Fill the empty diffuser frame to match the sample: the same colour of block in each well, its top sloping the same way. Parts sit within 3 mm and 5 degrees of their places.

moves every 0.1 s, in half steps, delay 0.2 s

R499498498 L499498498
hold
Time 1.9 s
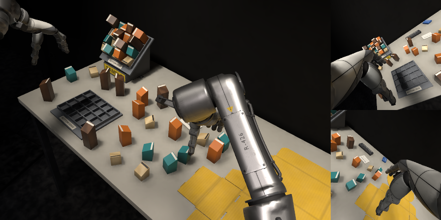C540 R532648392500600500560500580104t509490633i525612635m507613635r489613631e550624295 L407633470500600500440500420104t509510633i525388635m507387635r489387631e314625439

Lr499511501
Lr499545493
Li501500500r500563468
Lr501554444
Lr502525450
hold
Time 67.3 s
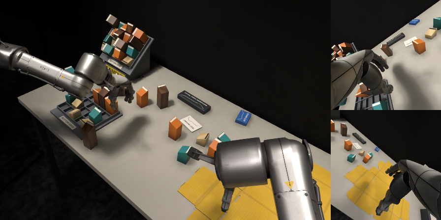C540 R548646350500600500560500580104t509490633i525612635m506613635r489613631e540610244 L474676456499600499441499419051t513483634i525415635m506416636r489457571e370620451

L617504428501494497500e634512466
L617508428499494498500e635514455
L617512430501494497500e633514444
L617520430501494497500e631520432
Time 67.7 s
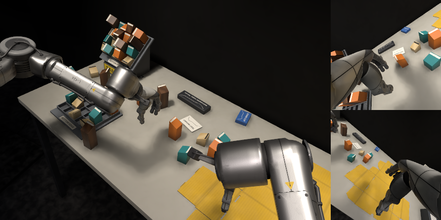C540 R548646350500600500560500580104t509490633i525612635m506613635r489613631e540609244 L499677441499600500445499416051t513483634i525415635m506416636r489457571e398622444

L610528432501494497500e620524425
L597538439501494497500
L572542456
L539540478501498497500
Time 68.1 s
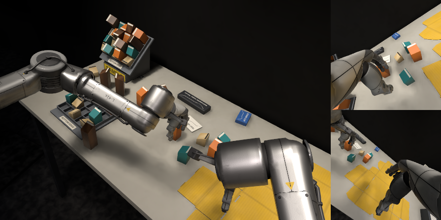C540 R548646350500600500560500580104t509490633i525612635m506613635r489613631e540610244 L524683426499600500449499414051t513483634i525415635m506416636r489457571e423626428

L513528494
hold
L496502501
hold
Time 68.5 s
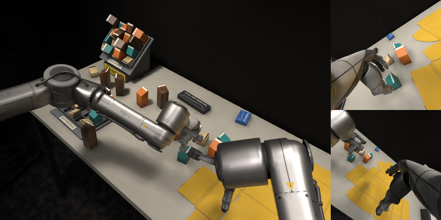C540 R548646350500600500560500580104t509490633i525612635m506613635r489613631e541610245 L529689423500600500450500413051t513483634i525415635m506416636r489457571e429631423

hold
hold
hold
L494496502
hold
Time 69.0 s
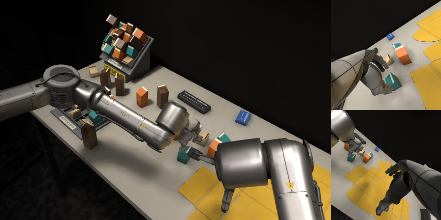C540 R548646350500600500560500580104t509490633i525612635m506613635r489613631e540610244 L529690423500600500450500413051t513483634i525415635m506416636r489457571e429631423

hold
hold
L496518499t501497500i500503500m500504500
L496536499t501495500i500505500m500505500
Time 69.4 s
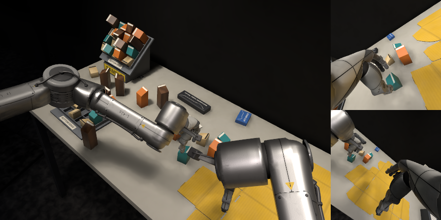C540 R548646350500600500560500580104t509490633i525612635m506613635r489613631e540610244 L529689423500600500450500413051t513483634i525415635m506416636r489457571e428631423

L496540499i500505500m500505500
L496530501t501496500i500505500m500505500e506514492
L496516501t501497500i500505500m500505500
Lt500497500i500505500m500506500
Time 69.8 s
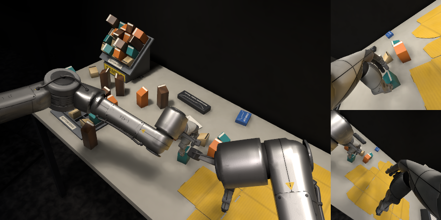C540 R548646350500600500560500580104t509490633i525612635m506613635r489613631e540610244 L529696423500600500450500413042t514479634i525420635m506421636r489457571e428635422

Lt501497500i500505500m500506500
Lt500501500i500505500m500501500
Lt500499500i500501500m500501499
L496496499t501485497i500505498m500507497r500500498
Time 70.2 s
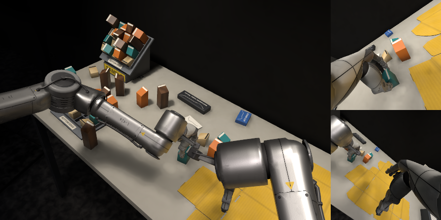C540 R548646350500600500560500580104t509490633i525612635m506613635r489613631e540609244 L529698423500600500450500413035t514478634i525426636m506426636r489457571e428635422

L490484501500502500500t503471493i499511497m500513495r500500497
L482470508500508500500t504464488i498517495m500517493r500500497
L455456522500520500500t503466488m499518493r500500497
L428450536500534500500t504465488i498518495m499519493r500500497
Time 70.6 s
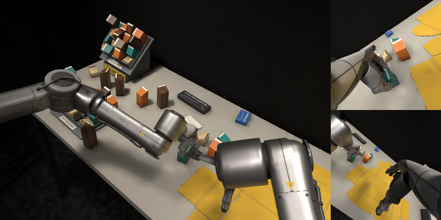C540 R548646350500600500560500580104t509490633i525612635m506613635r489613631e540609244 L528696424500600500449500414033t514475634i526427635m507427635r489457569e426633424

L403448550500544500500t503466488r500500497e387460583
L391452557498550501500t503466488r500500497e367460580
Re503504501 L385456559498554501500t504465488r500499497e357462569
L383462559498556501500t504465488r500499497e354464555
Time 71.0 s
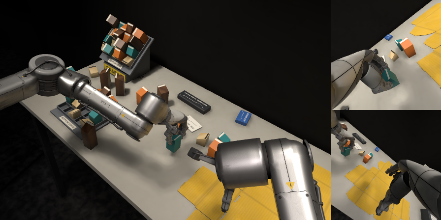C540 R548646350500600500560500580104t509490633i525612635m506613635r489613631e540609244 L512686432500600501428501430032t514475634i526427635m507427635r489457565e403626441

L381468560498556501500t504465488e356460537
L380470563498556501500t504465487r500499498
L380472563499556503500t504465487
L380472563498558501500t504465487r500499499
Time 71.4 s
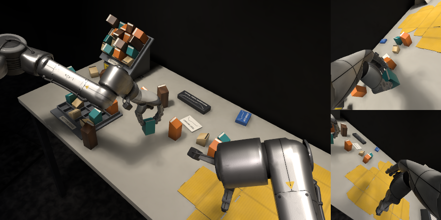C540 R548646350500600500560500580104t509490633i525612635m506613635r489613631e540610244 L488679445501600501407501464032t514475634i526428635m507427636r489456562e372618450

L380480563496558501500t504465488r500498499
L379482565499556503500t504465488
L380486563499556503500t504465488
L379490561498558501500t504465488
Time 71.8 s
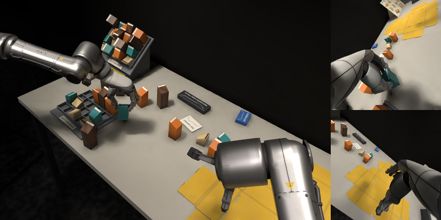C540 R548646350500600500560500580104t509490633i525612635m506613635r489613631e540610244 L463675458500600501400500506032t514475634i526428635m507427636r489454560e349610450

L379498561496560501500t504465488
L381506560496558501500t504465488e478524499
L394520554499552503500t504465487e492522501
L412532545499542503500t504465487e503526503
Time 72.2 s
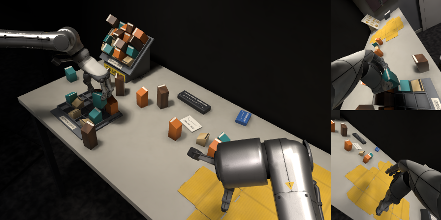C540 R548646350500600500560500580104t509490633i525612635m506613635r489613631e540610244 L438674472501600501411501546032t514475634i526428635m507427636r489453560e338614448

L442536528499528503500t504465488e510528505
L471532514499514503500t504465488e511516502
L491518503t505465488e511510502
Lt505465488i497517494
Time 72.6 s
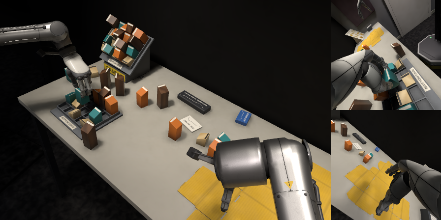C540 R548646350500600500560500580104t509490633i525612635m506613635r489613631e540609244 L423680480501600500426501568032t514475634i526427635m507427636r489453560e337618448

Lt505465488
Lt505465488
Lt505465488
Lt505465488
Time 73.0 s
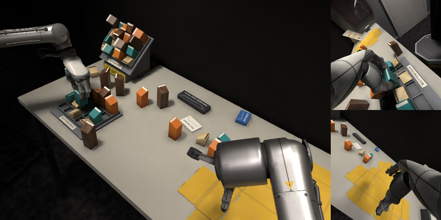C540 R548646350500600500560500580104t509490633i525612635m506613635r489613631e540610244 L422682480500600500427500568032t514475634i526427635m507427636r489453560e338619448

Lt505465488
L499500496t505465488
Lt505465488
L499498498t505465488
Lt505465488
Lt505465488
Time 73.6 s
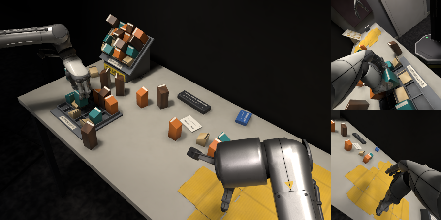C540 R548646350500600500560500580104t509490633i525612635m506613635r489613631e540610244 L422682480500600500427500568032t514475634i526427635m507427636r489453560e338619448

L499500496501500497500t505465488
L499506496502498495500t505465488
L499516496502496493500t505465488
L497530497t505465488
L497536499t505465488
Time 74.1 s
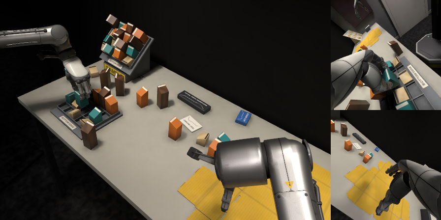C540 R548646350500600500560500580104t509490633i525612635m506613635r489613631e540610244 L423684480503600501426502567032t514475634i526427635m507427636r489453560e336620448

L499532498t505465488
L499524498t505465488
L499516498502500499500t505465488
L497514499t505465488
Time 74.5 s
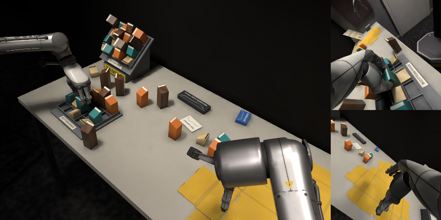C540 R548646350500600500560500580104t509490633i525612635m506613635r489613631e540610244 L423691480504600501426502567032t514475634i526427635m507427636r489453560e336623448

L497516499t505465488
L497514499t505465488
L499510498t505465488
L499506498t505465488
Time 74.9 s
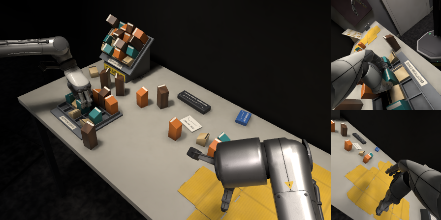C540 R548646350500600500560500580104t509490633i525612635m506613635r489613631e540610244 L422694480504600501426502567032t514475634i526427635m507427636r489453560e336625448

Lt505465488
Lt505465488
Lt505465488
Lt505465488
Lt503481496i499509498m499510497
L497500499t500499500i500501500m500501500
Lt500501500i500499500m500499500
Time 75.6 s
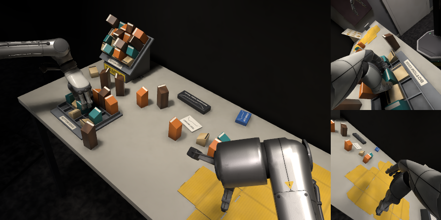C540 R548646350500600500560500580104t509490633i525612635m506613635r489613631e540610244 L423695480504600501426502567032t514475634i526427635m507427636r489453560e336626448

Li500499500
Li500499500m500499500
Lt500500499i500499500m500499500
L499490498t499504500i500495500m500495500e505490502
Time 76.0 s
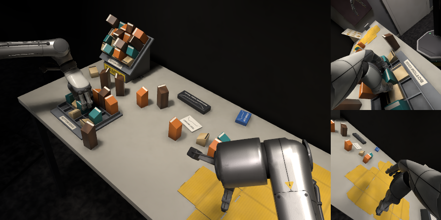C540 R548646350500600500560500580104t509490633i525612635m506613635r489613631e540610244 L422695480504600501426502567036t514478634i526426635m507425636r489453560e336626448

L499478498t499506500i500491500m500491500r500502505
L504460486t499507500i500491500m500491499
L511446464499496503500t499503500r500501506
L525442436499494503500m500498500r500501506
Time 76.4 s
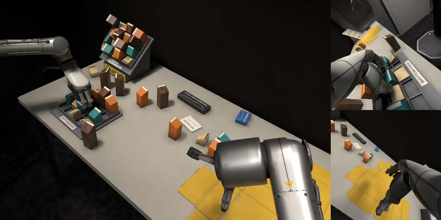C540 R548646350500600500560500580104t509490633i525612635m506613635r489613631e540610244 L423691479504600501426502567050t513483634i526417636m507417636r489455564e336623448

L534446410499492503500t500499500r500501505
L541454393499490503500r500501504e490466495
L543464386498490501500r500501502e497468497
L542478390498490501500e506478500
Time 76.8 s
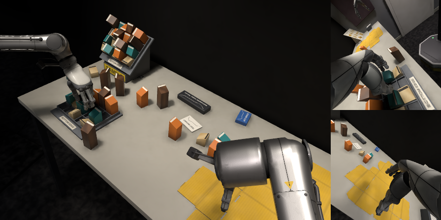C540 R548646350500600500560500580104t509490633i525612635m506613635r489613631e540610244 L430680462501600502422500562052t513484634i526415635m507415636r489456570e332615447

L537490400496490501500e516486503
L530502422496492501500e516498505
L517510452e512504504
L507514477
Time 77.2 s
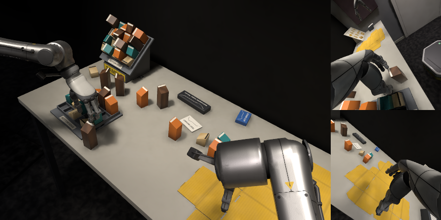C540 R548646350500600500560500580104t509490633i525612635m506613635r489613631e540610244 L438678441499600500418499557052t513483634i526415635m507415636r489457571e334611447

L501506491
hold
hold
hold
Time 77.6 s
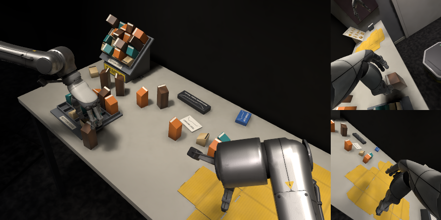C540 R548646350500600500560500580104t509490633i525612635m506613635r489613631e540610244 L439679438500600500417500556052t513483634i526415635m507415636r489457571e334612447

L498524501t501497500i500504500m499504500
L498546501499498498500t501495500i500505500m499506500
L497550499i500505500
L497538499t501496500i500505500m500506500
L497520499t501497500i500505500m500506500
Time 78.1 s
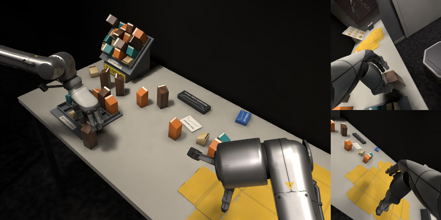C540 R548646350500600500560500580104t509490633i525612635m506613635r489613631e540610244 L439687438500600499417500556043t514479634i526420636m506420636r489457571e335616447

Lt500497500i500506500m500506500
Lt500497501i500506500m500506500
Lt500501500i500506500m500500499
Lt500493499i499503499m500503498
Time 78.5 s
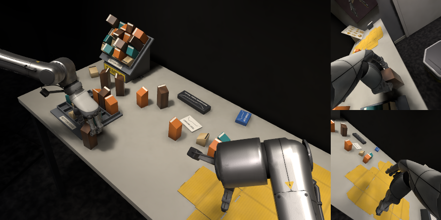C540 R548646350500600500560500580104t509490633i525612635m506613635r489613631e540610244 L439690438500600500417501556036t514478634i526426636m506426636r489457571e335617448

L497496499t502478494i498508497m500509496r500500497
L498484501500498500500t504466489i498513495m500515494
L498466505500494500500t504465488i498516495m499517494r500500497
L493442517500480500500t503466489i498518495m499518494r500500497
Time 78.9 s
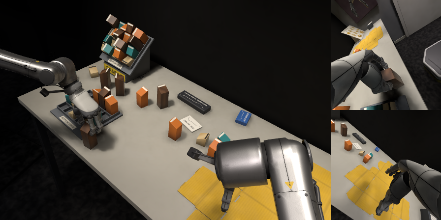C540 R548646350500600500560500580104t509490633i525612635m506613635r489613631e540610244 L439689438500600499417500555032t514475634i526427635m507426635r489457569e335617447

L490422533502462499500t503466489r500500497
L485418549502442499500t503466488m500518493r500500497e466444480
L484424563500428500500t503465488r500499497e461450478
L482436572500418500500t503465488r500499497
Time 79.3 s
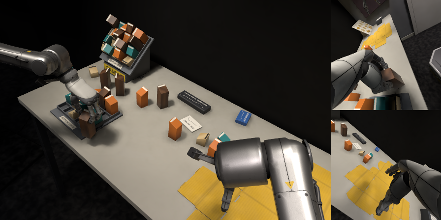C540 R548646350500600500560500580104t509490633i525612635m506613635r489613631e540610244 L437675445500600500405500531032t514475634i526427635m507427635r489457566e328608445

L480450577500414500500t503465488r500499497
L479464579502410499500t503465488
L479476579502410499500t503465488r500499498
L482498572502418499500t503465488
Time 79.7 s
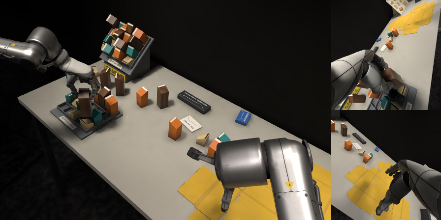C540 R548646350500600500560500580104t509490633i525612635m506613635r489613631e540610244 L433663461499600499405499470032t514475634i526428635m508427635r489455562e322603441

L486518558502434499500t503465488r500499499
L491530535502458499500t503465488r500499499
L495532516503480501500t503465488
L497520503t503465488
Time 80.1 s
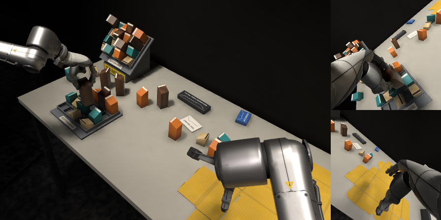C540 R548646350500600500560500580104t509490633i525612635m506613635r489613631e540610244 L431666474501600499430500429032t514475634i526428635m508427635r489454561e324607442

L497506499t503465488i498516495
Lt503465488
Lt503465488
L497500499t503465488
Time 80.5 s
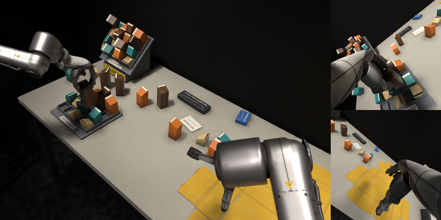C540 R548646350500600500560500580104t509490633i525612635m506613635r489613631e540610244 L431668474500600500432500427032t514475634i526428635m508427635r489454560e324608443

L497504499503496501500t504465488
L497510499505494502500t504465488
L497524499t504465488
L497538499t504465488e508514506
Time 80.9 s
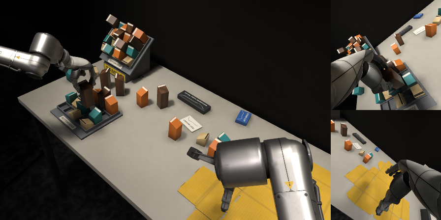C540 R548646350500600500560500580104t509490633i525612635m506613635r489613631e540610244 L430670475499600502433501426032t514475634i527428635m508427635r489454560e325609443

L498546501t504465488
L498548501t504465488
L497540499t504465488
L497528497t504465488
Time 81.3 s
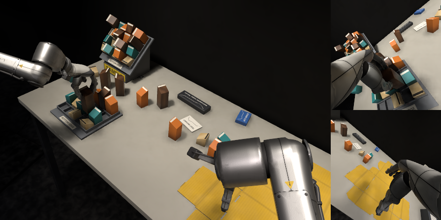C540 R548646350500600500560500580104t509490633i525612635m506613635r489613631e540610244 L430679475498600502434500425032t514475634i527428635m508427635r489454560e326613444

L499520496t504465488
L499516498t504465488
L497516499t504465488
L497516499t504465488
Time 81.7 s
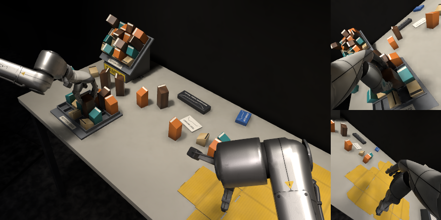C540 R548646350500600500560500580104t509490633i525612635m506613635r489613631e540609244 L430685475499600502434501425032t514475634i527428635m508427635r489454560e326616445

L499512498t504465488
L499508498t504465488
L497504499t504465488
Lt504465488
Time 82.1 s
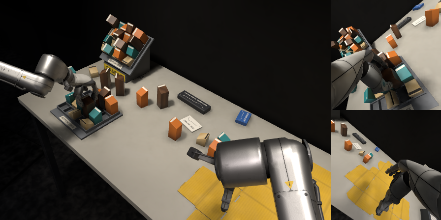C540 R548646350500600500560500580104t509490633i525612635m506613635r489613631e540610244 L430688475499600502433501425032t514475634i527428635m508427635r489454560e326618445

Lt504465488
Lt504465488
Lt503473492i498512497m499514495
L498502501t501491498i499504499m499505498
Lt500501500i500499500m500499500
L497502499
Li500499500
Lt500500499i500499500m500499500
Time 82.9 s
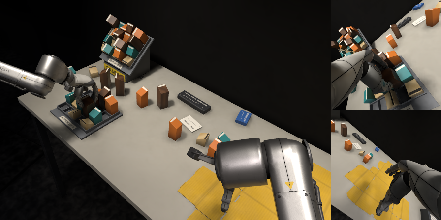C540 R548646350500600500560500580104t509490633i525612635m506613635r489613631e540610244 L430688475499600502434501425035t514477634i526426635m507426635r489454560e326618445

L499494498t500502500i500497500m500497500
L501484497t499505500i500493500m500492500r500501503
L508472493500498500500t499507500i499491500m500490500r500502506
L531458479t499504500m499493500r500502508
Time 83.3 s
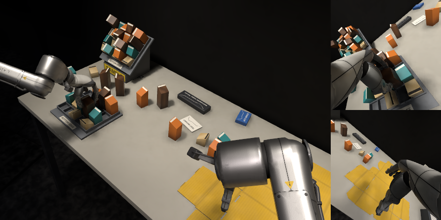C540 R548646350500600500560500580104t509490633i525612635m506613635r489613631e540610244 L430688475499600502434501425039t514479634i527424635m508423635r489454560e327618445

L558450465498496501500r500502507e553486518
L583458452497494499500r500501505e580490523
L601472442499492498500t500499500e604504525
L607486436500492500500e618512523
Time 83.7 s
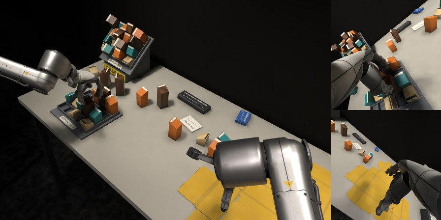C540 R548646350500600500560500580104t509490633i525612635m506613635r489613631e540610244 L439679470499600501436500424052t513484634i526416636m507415635r489457569e336615448

L605496436500492500500r500500501e620514516
L595510444499494498500
L580516451499494498500
L552518467
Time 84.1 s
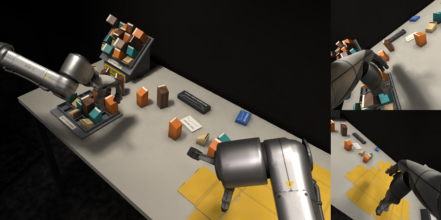C540 R548646350500600500560500580104t509490633i525612635m506613635r489613631e540611244 L462677457499600500440500420052t513483634i526416636m507415635r489457571e360618451

L526518483499498498500
L506512494
hold
L497500499
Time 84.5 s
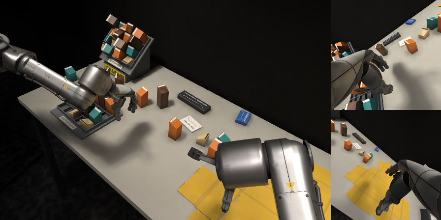C540 R548646350500600500560500580104t509490633i525612635m506613635r489613631e540610244 L472681451500600500442499418052t513483634i526416636m507415635r489457571e369622451

hold
B501500500
B507497500
B517492500
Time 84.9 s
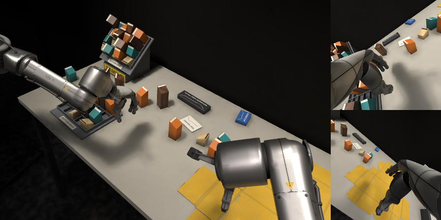C540 R548646350500600500560500580104t509490633i525612635m506613635r489613631e540610244 L472682450500600500442500418052t513483634i526416636m507415635r489457571e370622451

B529487500
B539483500
B545480500
B548479500
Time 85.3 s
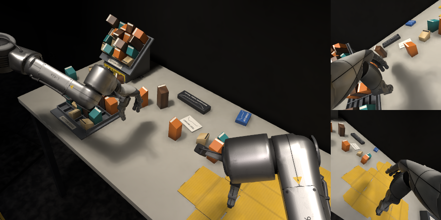C540 R556645355500600500560500580104t509490633i525612635m506613635r489613631e551611251 L480681455500600500442500418052t513483634i526416636m507415635r489457571e380623457

B546480500
B541482500
B533485500
B522490500
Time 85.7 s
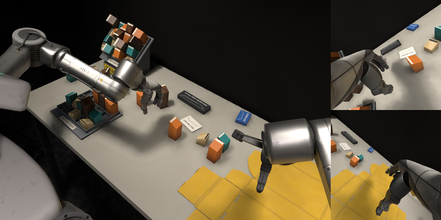C540 R576646366500600500560500580104t509490633i525612635m506613635r489613631e569610260 L499682466500600500442500418052t513483634i526416636m507415635r489457571e398622467

B510496500
hold
hold
hold
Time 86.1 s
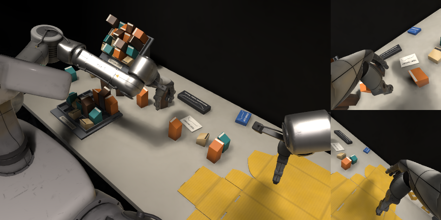C540 R583646370499600500560501580104t509490633i525612635m506613635r489613631e575610263 L507682470500600500442499418052t513483634i526416636m507415635r489457571e403622470

hold
hold
hold
hold
